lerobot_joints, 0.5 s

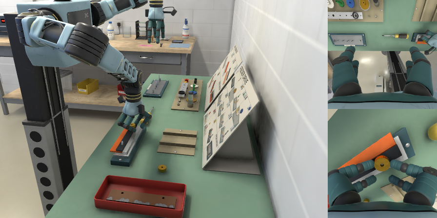R joints 91 34 -126 116 -108 58 -151, 356 -119 43, 1 0 -100, 54 84 0, 25, tips 19 -21 109, 19 21 109, -19 21 109, -19 -20 109. L joints 114 58 -91 121 -69 100 -26, 381 200 355, 0 0 -100, 0 -100 0, 112, tips 19 66 131, 19 -66 131, -19 -66 131, -19 66 131. Torso joints 838. Base. Camera 638 -1050 577, -16 90 -41, 98 18 0
{"right_j1.pos": 90.6, "right_j2.pos": 34.4, "right_j3.pos": -126.0, "right_j4.pos": 116.2, "right_j5.pos": -107.6, "right_j6.pos": 58.1, "right_j7.pos": -150.9, "right_grip.pos": 22, "right_thumb_x.pos": 18.6, "right_thumb_y.pos": -20.8, "right_thumb_z.pos": 109.2, "right_index_x.pos": 18.6, "right_index_y.pos": 20.5, "right_index_z.pos": 109.4, "right_middle_x.pos": -18.6, "right_middle_y.pos": 20.8, "right_middle_z.pos": 108.8, "right_ring_x.pos": -18.6, "right_ring_y.pos": -20.3, "right_ring_z.pos": 108.7, "left_j1.pos": 113.7, "left_j2.pos": 58.5, "left_j3.pos": -90.9, "left_j4.pos": 120.7, "left_j5.pos": -69.3, "left_j6.pos": 100.1, "left_j7.pos": -26.0, "left_grip.pos": 100, "left_thumb_x.pos": 18.6, "left_thumb_y.pos": 66.1, "left_thumb_z.pos": 131.0, "left_index_x.pos": 18.6, "left_index_y.pos": -66.1, "left_index_z.pos": 131.1, "left_middle_x.pos": -18.6, "left_middle_y.pos": -66.1, "left_middle_z.pos": 131.1, "left_ring_x.pos": -18.6, "left_ring_y.pos": 66.1, "left_ring_z.pos": 131.0, "t1.pos": 837.7, "forward.pos": 0.0, "left.pos": 0.0, "turn_left.pos": 0.0}

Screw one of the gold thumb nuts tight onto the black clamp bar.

{"right_j1.pos": 87.5, "right_j2.pos": 37.8, "right_j3.pos": -123.1, "right_j4.pos": 118.1, "right_j5.pos": -110.4, "right_j6.pos": 61.0, "right_j7.pos": -120.1, "right_grip.pos": 7, "right_thumb_x.pos": 18.6, "right_thumb_y.pos": -15.9, "right_thumb_z.pos": 107.3, "right_index_x.pos": 18.6, "right_index_y.pos": 13.6, "right_index_z.pos": 106.4, "right_middle_x.pos": -18.6, "right_middle_y.pos": 14.6, "right_middle_z.pos": 106.3, "right_ring_x.pos": -18.6, "right_ring_y.pos": -14.1, "right_ring_z.pos": 106.1, "left_j1.pos": 113.7, "left_j2.pos": 58.5, "left_j3.pos": -90.8, "left_j4.pos": 120.7, "left_j5.pos": -69.3, "left_j6.pos": 100.1, "left_j7.pos": -26.0, "left_grip.pos": 100, "left_thumb_x.pos": 18.6, "left_thumb_y.pos": 66.1, "left_thumb_z.pos": 131.0, "left_index_x.pos": 18.6, "left_index_y.pos": -66.1, "left_index_z.pos": 131.1, "left_middle_x.pos": -18.6, "left_middle_y.pos": -66.1, "left_middle_z.pos": 131.1, "left_ring_x.pos": -18.6, "left_ring_y.pos": 66.1, "left_ring_z.pos": 131.0, "t1.pos": 837.6, "forward.pos": 0.1, "left.pos": 0.0, "turn_left.pos": 0.0}
